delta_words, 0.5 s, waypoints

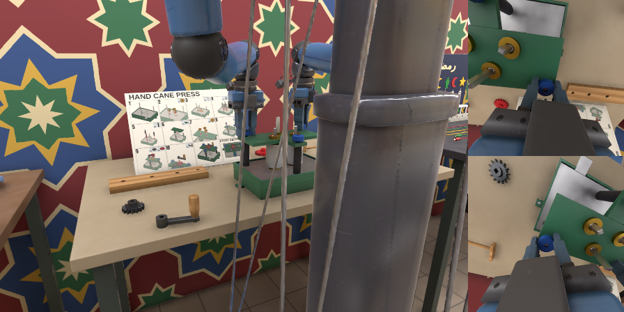R 216 180 930, 0 100 0, -55 0 -83, 31. L 32 181 851, -1 100 0, -94 -1 -34, 31. Base. Camera 337, -1 29 96, 100 2 0

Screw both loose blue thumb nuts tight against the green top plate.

R left 1 cw 20 open 12 L up 1 cw 19 open 10 B500500500
